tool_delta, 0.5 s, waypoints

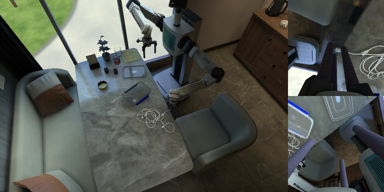R -16 1130 1216, 0 100 0, -51 0 86, 116. L 196 1442 790, 0 100 0, -55 -1 -84, 26. Camera 2218, -4 84 54, 100 5 0

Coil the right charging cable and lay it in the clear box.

R500500500500500500500 L503495499500500459506
